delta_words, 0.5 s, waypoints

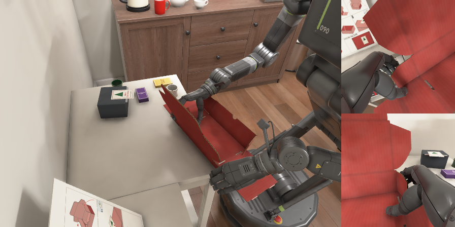R 65 632 648, -23 69 -69, -94 -33 -2, 80, tips 16 0 124, 21 94 126, 4 95 125, -13 95 122, -28 96 106. L 162 636 398, -23 93 28, 94 14 32, 48, tips 14 -14 125, 21 -77 125, 4 -77 125, -12 -77 121, -28 -79 109. Base. Camera 1444, 0 68 73, 100 0 0

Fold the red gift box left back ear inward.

R left 1 down 9 away 1 tipaway 1 tipleft 1 close 1t486500498i500498500m500500500l500500500 L right 21 up 11 away 31 tipaway 2 cw 4 tipright 4 close 13t501492500i500503500m500504499r500507500l500507500 B500500500
